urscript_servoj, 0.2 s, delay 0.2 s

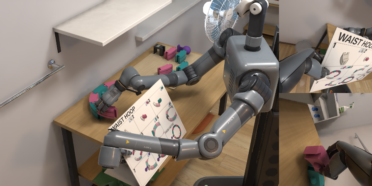R joints 33 16 -27 87 16 -58 -34, 712 -100 79, 52 -31 -80, 51 86 0, 32, tips 17 22 123, 26 70 125, 6 70 125, -14 64 120. L joints 45 48 -15 60 97 -104 13, 581 301 148, -67 -55 -50, -74 44 51, 0, tips 17 -39 124, 24 -52 125, 6 -53 124, -13 -54 121. Torso joints 614. Camera 510 1409 1205, 1 -82 -57, -100 0 -2
servoj([0.5720, 0.2816, -0.4725, 1.5164, 0.2845, -1.0146, -0.5878]) # right
rq_move(171) # right
set_thumb([0.017, 0.022, 0.123]) # right
set_index([0.026, 0.070, 0.125]) # right
set_middle([0.006, 0.070, 0.125]) # right
set_ring([-0.014, 0.064, 0.120]) # right
servoj([0.7877, 0.8329, -0.2595, 1.0525, 1.6907, -1.8108, 0.2301]) # left
rq_move(255) # left
set_thumb([0.017, -0.039, 0.124]) # left
set_index([0.024, -0.052, 0.125]) # left
set_middle([0.006, -0.053, 0.124]) # left
set_ring([-0.013, -0.054, 0.121]) # left
set_torso([0.614])

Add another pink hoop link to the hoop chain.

servoj([0.5641, 0.2772, -0.4791, 1.4979, 0.2781, -0.9894, -0.5882]) # right
rq_move(210) # right
set_thumb([0.021, 0.055, 0.112]) # right
set_index([0.024, 0.049, 0.119]) # right
set_middle([0.006, 0.059, 0.121]) # right
set_ring([-0.014, 0.061, 0.119]) # right
servoj([0.7876, 0.8337, -0.2599, 1.0547, 1.6904, -1.8116, 0.2317]) # left
set_thumb([0.023, -0.071, 0.108]) # left
set_index([0.022, -0.030, 0.115]) # left
set_middle([0.006, -0.046, 0.121]) # left
set_ring([-0.013, -0.049, 0.119]) # left
